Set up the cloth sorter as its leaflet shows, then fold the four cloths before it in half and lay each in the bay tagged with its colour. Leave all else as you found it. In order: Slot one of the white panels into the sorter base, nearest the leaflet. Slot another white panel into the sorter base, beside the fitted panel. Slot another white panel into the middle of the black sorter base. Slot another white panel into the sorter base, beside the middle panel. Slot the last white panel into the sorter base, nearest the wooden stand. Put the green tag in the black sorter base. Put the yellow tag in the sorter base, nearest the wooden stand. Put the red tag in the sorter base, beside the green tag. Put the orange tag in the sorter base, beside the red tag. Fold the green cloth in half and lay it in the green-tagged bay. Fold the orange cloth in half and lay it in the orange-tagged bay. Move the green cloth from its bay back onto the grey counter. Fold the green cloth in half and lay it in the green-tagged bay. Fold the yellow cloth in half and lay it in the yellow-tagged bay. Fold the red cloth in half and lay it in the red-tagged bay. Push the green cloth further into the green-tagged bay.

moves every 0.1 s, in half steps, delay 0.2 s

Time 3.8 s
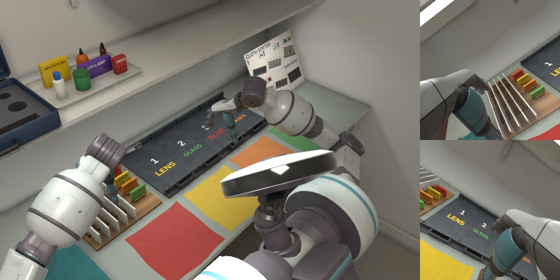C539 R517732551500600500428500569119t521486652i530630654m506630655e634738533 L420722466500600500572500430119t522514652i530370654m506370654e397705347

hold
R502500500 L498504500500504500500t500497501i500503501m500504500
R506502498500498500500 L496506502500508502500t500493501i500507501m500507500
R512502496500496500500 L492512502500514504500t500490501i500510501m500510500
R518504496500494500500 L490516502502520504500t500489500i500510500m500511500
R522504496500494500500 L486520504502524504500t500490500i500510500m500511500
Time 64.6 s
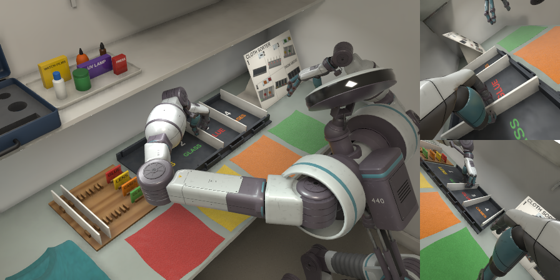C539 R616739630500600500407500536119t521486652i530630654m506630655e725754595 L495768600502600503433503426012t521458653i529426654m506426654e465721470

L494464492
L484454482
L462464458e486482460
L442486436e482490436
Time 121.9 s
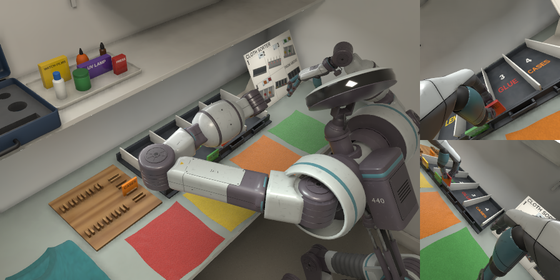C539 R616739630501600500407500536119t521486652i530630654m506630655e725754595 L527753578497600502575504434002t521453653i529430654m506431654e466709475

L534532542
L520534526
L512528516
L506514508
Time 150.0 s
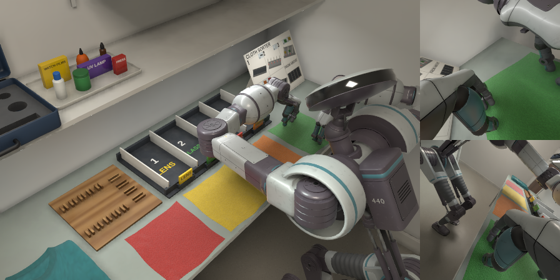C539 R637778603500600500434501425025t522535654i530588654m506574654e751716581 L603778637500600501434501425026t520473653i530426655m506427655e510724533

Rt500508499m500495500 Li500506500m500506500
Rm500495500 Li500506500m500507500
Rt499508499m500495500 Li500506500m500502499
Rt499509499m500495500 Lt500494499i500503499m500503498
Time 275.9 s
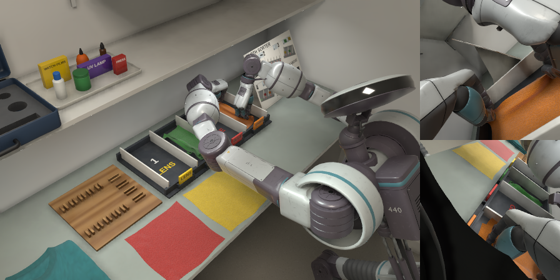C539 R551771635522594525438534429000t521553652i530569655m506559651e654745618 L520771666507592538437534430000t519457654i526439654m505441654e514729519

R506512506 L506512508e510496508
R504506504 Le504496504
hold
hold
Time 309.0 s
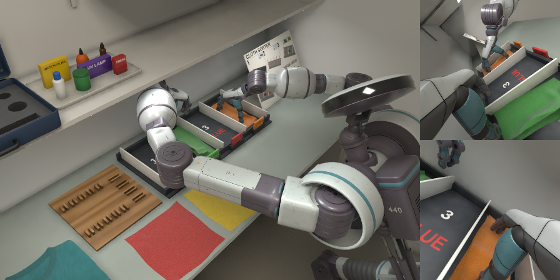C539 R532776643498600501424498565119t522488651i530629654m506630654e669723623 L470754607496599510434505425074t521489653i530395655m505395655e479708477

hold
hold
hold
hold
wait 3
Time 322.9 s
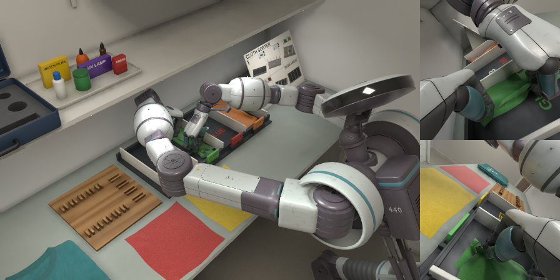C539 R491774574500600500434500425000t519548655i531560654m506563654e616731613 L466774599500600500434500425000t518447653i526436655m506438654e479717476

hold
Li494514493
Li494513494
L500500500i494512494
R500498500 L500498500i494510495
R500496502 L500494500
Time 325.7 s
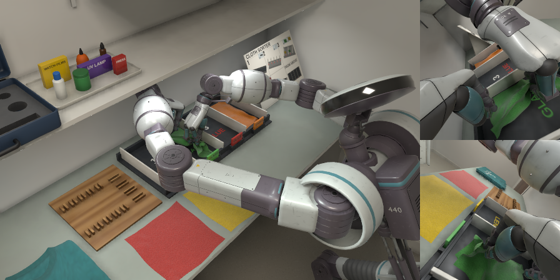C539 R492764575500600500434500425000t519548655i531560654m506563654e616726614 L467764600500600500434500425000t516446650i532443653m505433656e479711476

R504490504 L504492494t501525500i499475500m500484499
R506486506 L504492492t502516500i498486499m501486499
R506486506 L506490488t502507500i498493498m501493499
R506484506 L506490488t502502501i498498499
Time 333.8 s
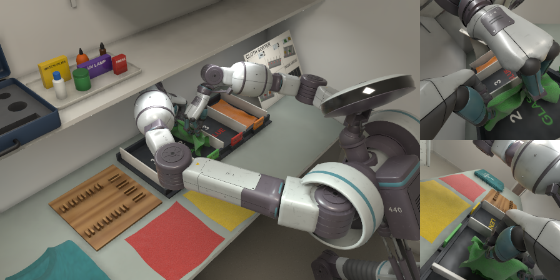C539 R492755579500600500434500425000t519548655i531560654m506563654e616721615 L470757600500600500434500425000t521452652i529434654m506436653e478708476

L500498500
hold
hold
hold
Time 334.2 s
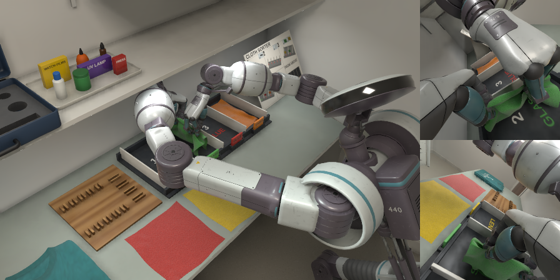C539 R492754579500600500434500425000t519548655i531560654m506563654e616721615 L470755600500600500434500425000t521452652i529434654m506436653e479707476

hold
hold
hold
hold
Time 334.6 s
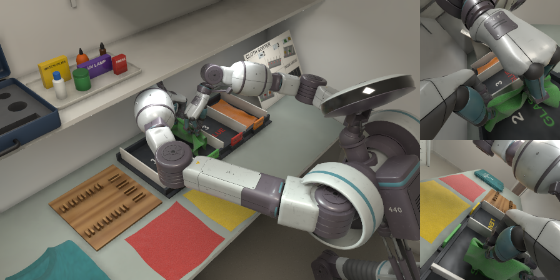C539 R492754579500600500434500425000t519548655i531560654m506563654e616721615 L470755600500600500434500425000t521452652i529434654m506436653e479707476

hold
R502492502496500504500 L500490500504500496500
R504480504492500506500 L500480500508500494500
R506470506488500510500 L500468500512500490500
R508462506484500514500 L502460500514502486500e494504484
R510454508480500518500 L502450500518500480500e492508478
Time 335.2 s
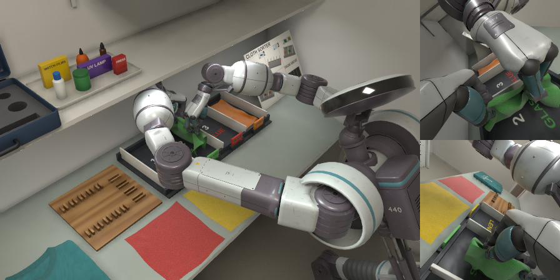C539 R492752579498600498434497425000t519548655i531560654m506563654e617722615 L470753600502600503434504425000t521452652i529434654m506436653e478708475

R510444510478500522500 L504442502522500478500e490510478
R516444506476500522500 L508442498524500478500
R522448502478500520500e540522508 L514446492522500480500
R534460490482500514500e544518508 L526460484516500484500
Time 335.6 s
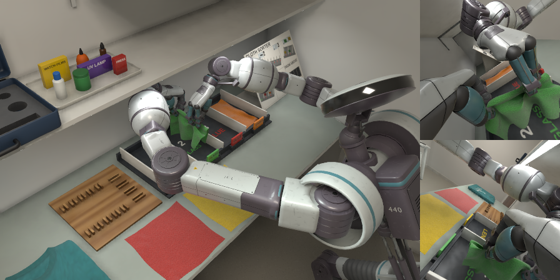C539 R493742580486598484436479427000t519548655i531560654m506563654e623725617 L471743601514598516435521427000t521452652i529434654m506436653e477709471

R546472480488500510500e554514510 L542472476512500488500
R554486472 L552486472
R554496470 L556494468
R554500468498500500500 L556498468e488504458
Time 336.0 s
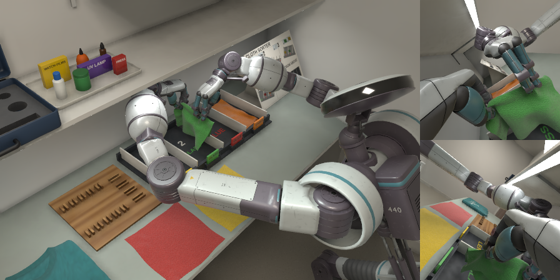C539 R500733578475593472439463430000t519548655i531560654m506563654e632729619 L477734599524593528439537431000t521452652i529434654m506435653e474713463

R554500470 L554502468500502498500e490502460
R554500470 L554500468e492502462
R554498470 L554500468e492500464
R554498468 L554500468
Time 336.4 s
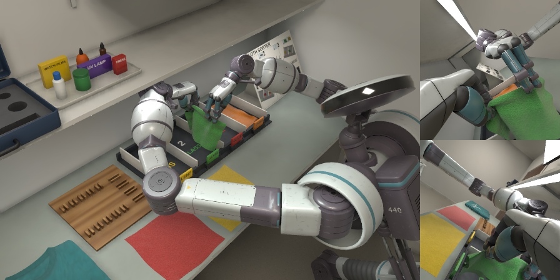C539 R512732572474592472439461431000t519548655i531560654m506563654e644731621 L489733593525592529439538431000t521452652i529434654m506435653e472714453

R554500468 L554500470
R554500470e550496502 L554498470
R554500470e550494502 L554500468
R556498470e548494500 L554500468498500500500
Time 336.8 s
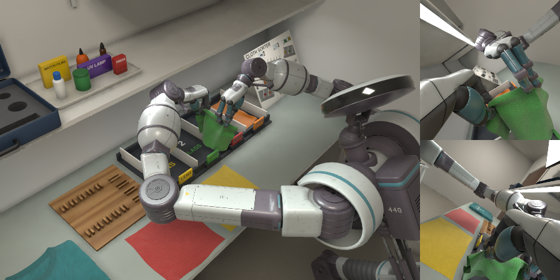C539 R523732566474592472439461431000t519548655i531560654m506563654e654731622 L500733587525592529439539431000t521452652i529434654m506435653e470714446

R554502470500498498500e546494500 L556502470
R554504472502498496500e542490500 L556502472496500502500
R554508472504500494500 L556506474494500504500
R554508472506500492500 L556508474494502506500
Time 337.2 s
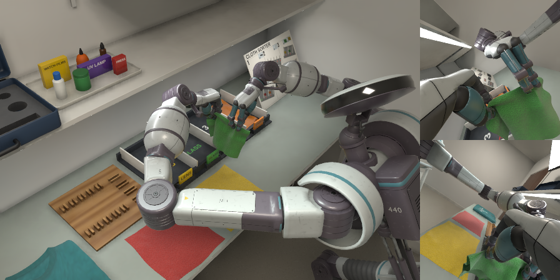C539 R535732560474592472439462431000t519548655i531560654m506563654e665730622 L512733580525593529439538431000t521452652i529434654m506435653e470713440

R556510472508500490500 L558510476492502508500e498474496
R554512474510500490500 L558514478490500510500e500464506
R554514476512500488500 L558514480488500510500e502464516
R554516478514500486500 L558518480486500512500e502466520
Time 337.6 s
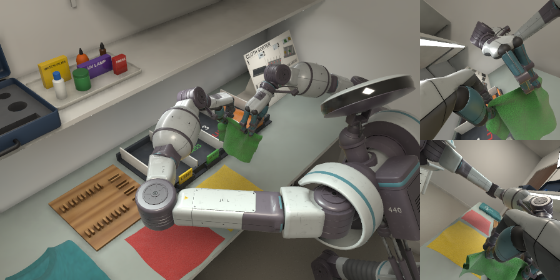C539 R547734554479595476437468429000t519548655i531560654m506563654e674727622 L524735575521595524437532429000t521452652i529434654m506435653e469709438

R552518478514498486500 L556518482484500512500e504462528
R546516480512498488500 L550516484486500512500
R538514484510500490500 L542512486490500510500
R530512486508500490500 L532512490492500508500
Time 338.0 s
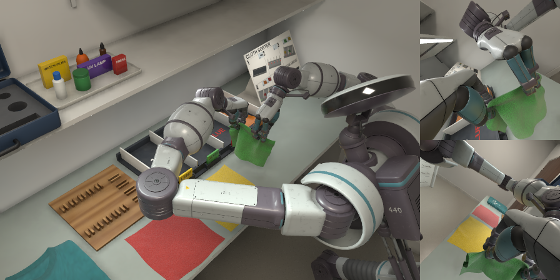C539 R559738550487598486435481426000t519548655i531560654m506563654e679723622 L536738571513598514435519426000t521452652i529434654m506435653e469701442

R520508490506500492500 L522506494494500506500
R510504496 L512504496
hold
hold
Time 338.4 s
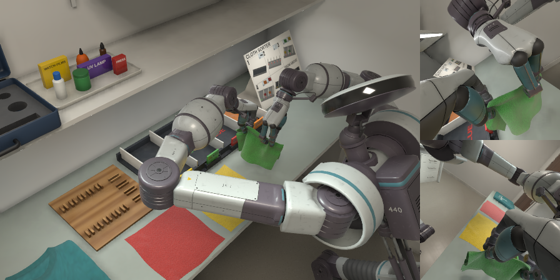C539 R566740547493599492434490425000t519548655i531560654m506563654e681721622 L543741568507599508434510425000t521452652i529434654m506435653e470697446

hold
hold
hold
hold
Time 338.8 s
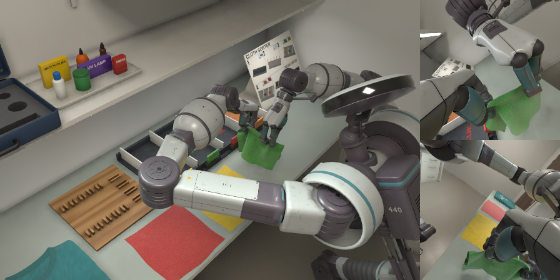C539 R567740547494600493434490425000t519548655i531560654m506563654e681720622 L544741568506599508434510425000t521452652i529434654m506435653e470697446

hold
hold
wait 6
R502506502 L502506502
R506512504502500498500 L506512506498500502500
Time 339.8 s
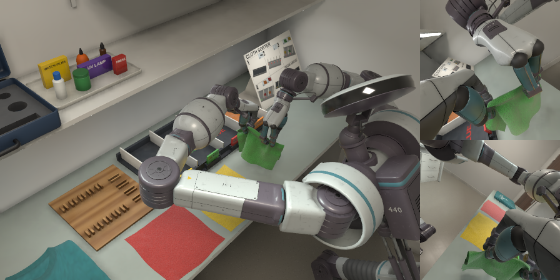C539 R567740547494600493434490425000t519548655i531560654m506563654e681720622 L544741568506599508434510425000t521452652i529434654m506435653e470697446

R510520506504500496500 L512520510496500504500
R514526508504500496500 L516526512496500504500
R518534512504500496500 L518532516496500504500
R520538516504500496500 L520534518496500504500e508496534
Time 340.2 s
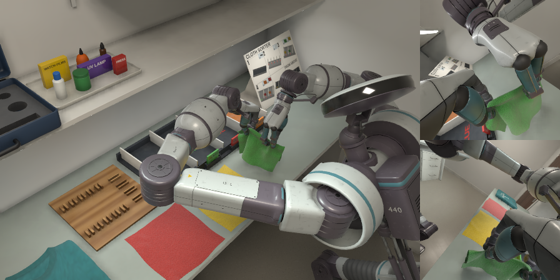C539 R568743548495600495434493425000t519548655i531560654m506563654e682721622 L545744570505600506434508425000t521452652i529434654m506435653e471697449

R522536520504500496500 L522536522496500504500
R526534522504500496500 L524532524496500504500
R526532524 L526532526
R526530528 L528530528
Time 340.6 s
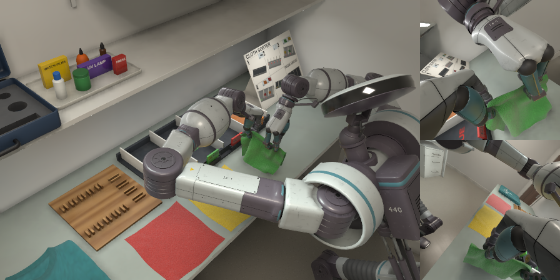C539 R572751552498600497434497425000t519548655i531560654m506563654e688722621 L550751574502600502434503425000t521452652i529434654m506436653e472697456

R526530528502500500500 L528530528
R526528528e544490488 L526528528500500502500e516506540
R528528528502500498500 L526528528e516502542
R528528528 L526528528e516506540
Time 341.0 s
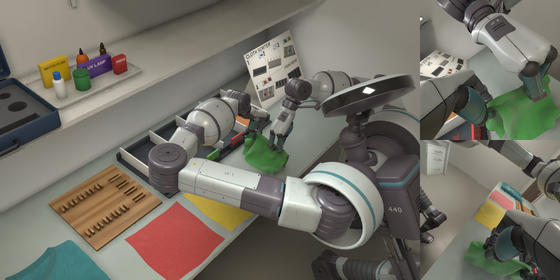C539 R578758558498600499434498425000t519548655i531560654m506563654e697723618 L555758580502600501434502425000t521452652i529434654m506436653e474700465

R526530528 L526530528500500500500
R526530528 L526530528
R526528530502500498500 L528528530500500502500
R528528530 L528528530
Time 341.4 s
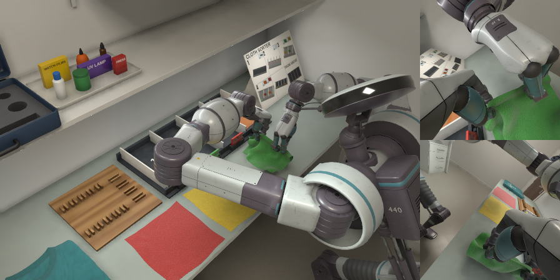C539 R583764564499600499434499425000t519548655i531560654m506563654e705721616 L560764586501600501434501425000t521452652i529434654m506436653e477701473

R528526530 L528526530e518508536
R530524530 L530522530500500500500e520506538
R530518532 L530518532e522506540
R530516532 L530518532e522508538
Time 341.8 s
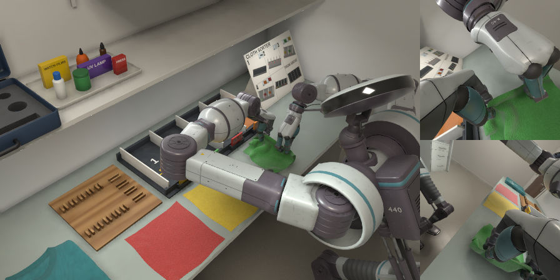C539 R589770571500600500434500425000t519548655i531560654m506563654e713720613 L566770592500600500434500425000t521452652i529434654m506436653e481704482

R528512530 L528514530
R524510526 L524510526
R518508520 L518508518
R512506514 L512506512
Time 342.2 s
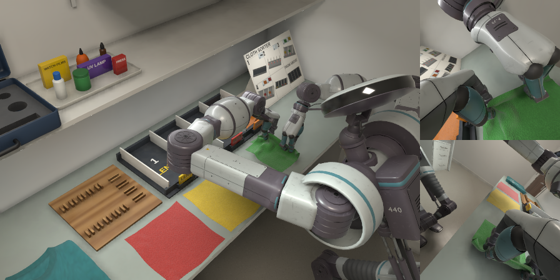C539 R595773578500600500434500425000t519548655i531560654m506563654e720717609 L572773599500600500433500425000t521452652i529434654m506436653e486705490

L506502508
hold
R500500500
hold
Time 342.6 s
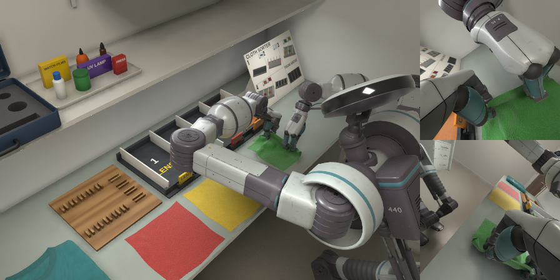C539 R597774580500600500434500425000t519548655i531560654m506563654e723716608 L574774602500600500433500425000t521452652i529434654m506436653e488707494

Rt505532488i497484493m500493496
Rt504516494i498502500m499504499 Lt502491496i500503498m500494501
Rt502484500i500523503m499525502 Lt500518502i501480502m500474503
Rt502467500i498542501m500538502 Lt501532502i501465501m500468502
Rt503459500m500532501 Lt500536502i500468501m500467501
Rt501472499i498519498m501517499 Lt499527499i500479499
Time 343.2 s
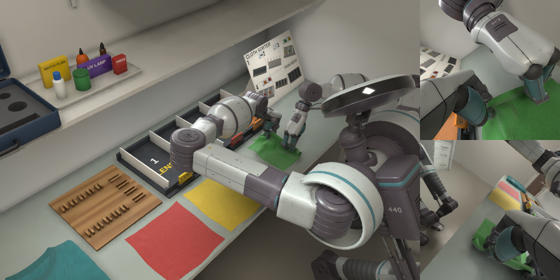C539 R597774580500600500434500425000t519551653i531567656m505570654e723716608 L574774602500600500433500425002t522452652i529431654m506428654e488707494

Ri499510498m500509498 Lt499513499i500490499m500490499
Rm500505499 Lt500505499
Lt500501500
hold
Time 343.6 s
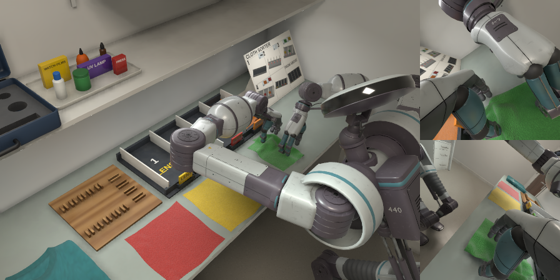C539 R597774580500600500434500425070t522511653i530601655m506602655e723716608 L574774602500600500434500425072t521489653i530397655m506395655e488707494

hold
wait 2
R500494500 L500494500
R500488498 L498488498
R498480496 L498480498
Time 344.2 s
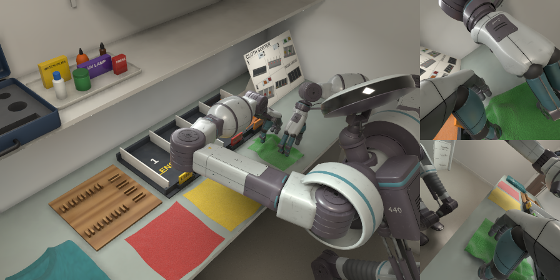C539 R597774580500600500434500425075t522510653i530606654m506605654e723716608 L574774602500600500434500425075t521490653i530394655m506394654e488707494

R498474494 L496474498
R496468492 L492468494e496478494
R492468486 L486466490e492476488
R484474478 L480472484e486484478
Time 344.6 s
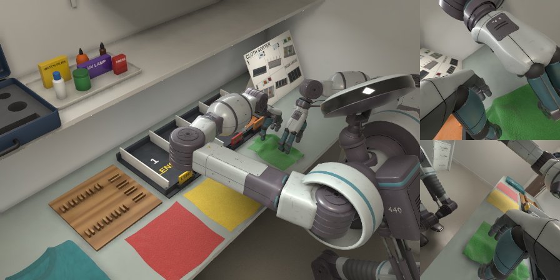C539 R597769579500600500434500425075t522510653i530606654m506605654e723715608 L574769601500600500434500425075t521490653i530394655m506394654e487705493

R480482470 L474482480e484492474
R476492466 L470492476e482498470
R476498466 L470496476e480502466
R476500464 L472500476500500498500e482504468
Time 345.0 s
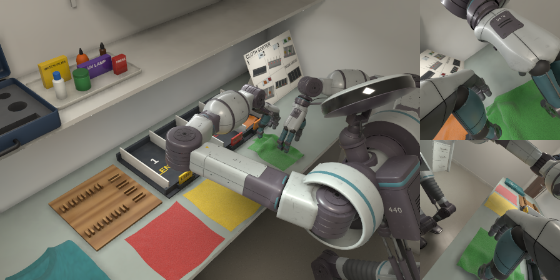C539 R594764574500600500434500425075t522510653i530606654m506605654e720716610 L569764598500600500434500425075t521490653i530394655m506394654e485701489

R476498466498500502500 L472500476
R476500464 L470502474
R476500466e470508514 L470500476
R476502464e466508514 L470502476500500500500
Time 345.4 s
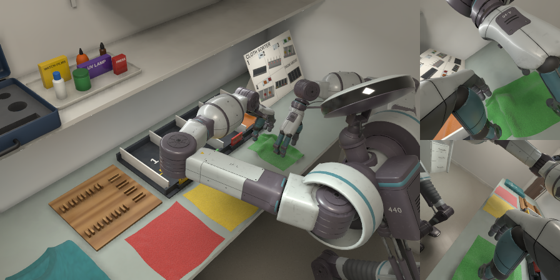C539 R589764567500600499434499425075t522510653i530606654m506605654e713719613 L563764592501600501434501425075t521490653i530394655m506394654e481702481

R476504466 L472504476
R478512468 L472512478
R482520474 L476520480
R488524484 L484524488
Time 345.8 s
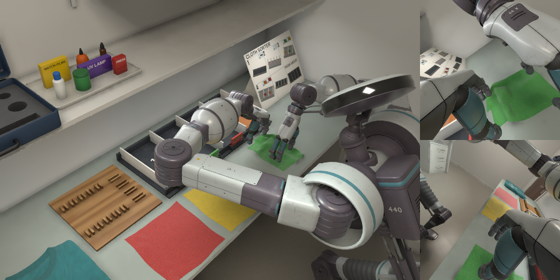C539 R584765559500600499434499425075t522510653i530606654m506605654e706721615 L557765587501600501434501425075t521490653i530394655m506394654e478703474

R496526492 L494526496
R500524498 L500524500e500508500
R500518500 L500518500e500502500
R500508500
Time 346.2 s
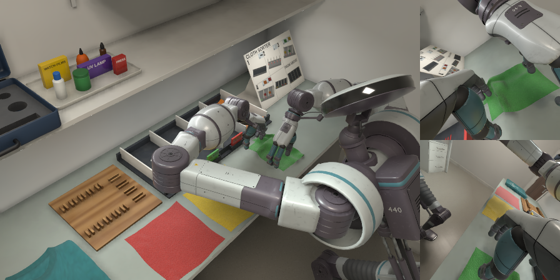C539 R582770556500600499434499425075t522510653i530606654m506605654e702725616 L554770585501600501433501425075t521490653i530394655m506394654e476706470

hold
R500500500
hold
hold
R500504500 L500504500
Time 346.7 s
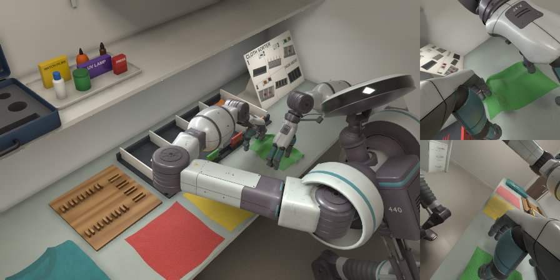C539 R582772556499600499434499425075t522510653i530606654m506605654e703726616 L554771584501600501434501425075t521490653i530394655m506394654e476706470

R500506500 L500508500
R500510502 L500512500
R500514502 L500514500
R502518502 L498518500
R502518500 L498520500
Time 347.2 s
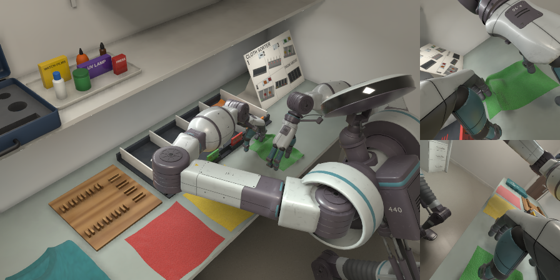C539 R582773556499600499434499425075t522510653i530606654m506605654e703726616 L554773584501600501434501425075t521490653i530394655m506394654e476707470

R500516500 L498518500
R500516502 L500516500
R500512502 L500512502
R500508502 L500508502
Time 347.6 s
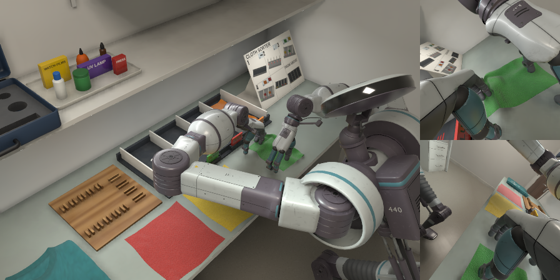C539 R582776556499600499434499425075t522510653i530606654m506605654e703727615 L554777584501600501433501425075t521490653i530394655m506394654e476710470

R500506500 L500504500
Rt499501500
R500506500498500502500
Lt501500500
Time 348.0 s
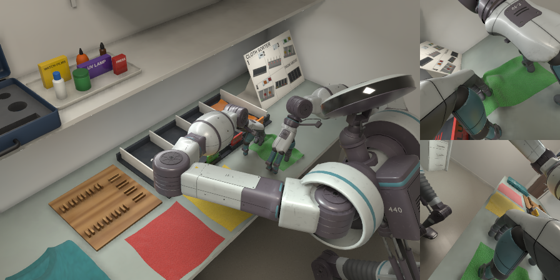C539 R582778556500600500434499425075t522510653i530606654m506605654e703728615 L554778585500600501433501425075t521490653i530394655m506394654e477711471

hold
Rt500502500i500498500m500498500 Lt501498500i500502500m500502500
Rt500505500i500494500m500495500 L498504502t501495500i500505500m500505500
R500506500498500500500
Ri500495500m500495500 Lt500495500i500505500m500505500
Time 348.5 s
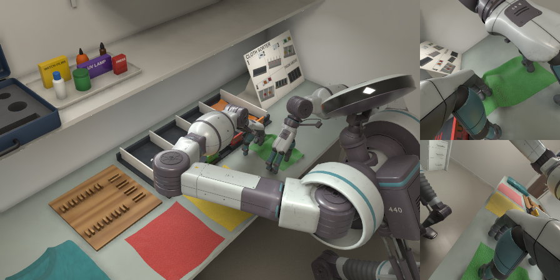C539 R582778556499600500434499425075t521510653i530606654m506605654e703728615 L554778584500600501433501425075t521490653i530395655m506395654e477710471

Rt500506500i500495500m500495500 L500504500t500495500i500505500m500505500
Ri500495500 L500504500502500498500t500494500i500505500m500505500
Ri500495500m500495500 Li500505500m500505500
Rt500506500i500495500m500495500 Li500505500m500505500
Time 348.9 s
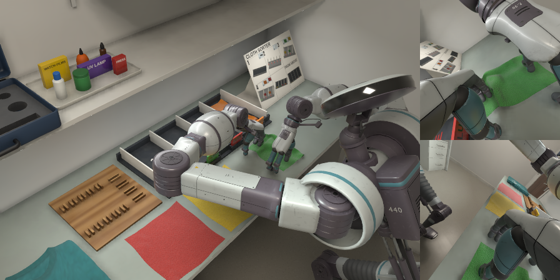C539 R582778556500600500434500425068t521511653i530600654m506600654e703728615 L554778584500600500433500425068t521488653i530400655m506401654e477710471

R500506502i500495500m500495500 Lt500494500i500505500m500505500
Rt501506500i500495500m500495500 Li500505500m500505500
Ri500495500m500495500 Lt500494500i500505500m500504500
Rt500506500i500495500m500495500 Lt500494500i500505500m500504500
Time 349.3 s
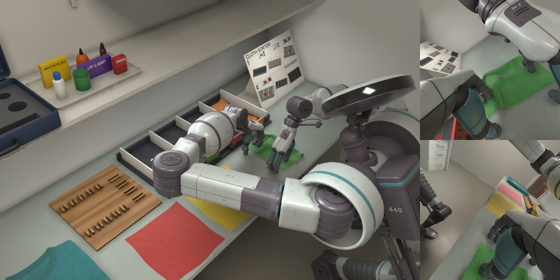C539 R582778556500600499434499425061t521513653i530596655m506593654e703728615 L554778584501600501433501425061t521488653i530406655m506407654e476711470

Rt500506500i500495500m500495500 Lt500493500i500505500m500504500
Rt500506500i500494500m500495500 Li500506500m500504500
Rt500506500i500494500m500495500 Lt500493500i500506500m500504500
Rt501506500i500494500m500495500 Lt500493500i500506500m500504500
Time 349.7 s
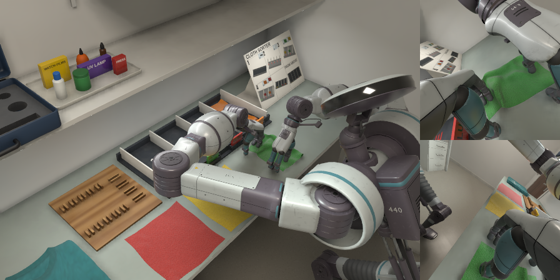C539 R582778556499600499434499425054t521515653i530594655m506587654e703728615 L554778584501600501433501425054t521486653i530411655m506412654e476711470

Rt501507500i500493499m500495500 L500506502t500493500i500506500m500504500
Ri500492499m500495500 Lt501493500i500507500m500504501
Rt501502500m500495500 Lt500492499i500507499m500504500
Ri500495500m500495500 Lt500492500i500508499m500505500
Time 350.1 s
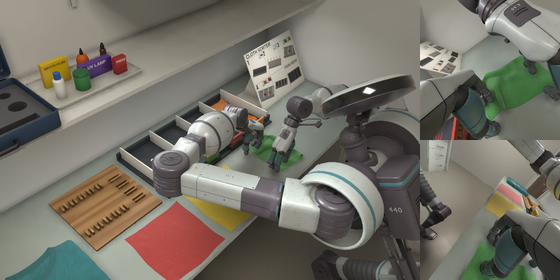C539 R582778556499600499434499425047t521518653i530591655m506581654e704728615 L554778584501600501434501425045t521483653i530417655m506417654e476711470

Ri500496500m500495500 Lt500493500i500503499m500506500
Ri500496500m500495500 Lt500493500m500505500
Ri500495500m500495500 Lt500492500m500505500
Rt500502500m500495500 Lt500492500m500505500
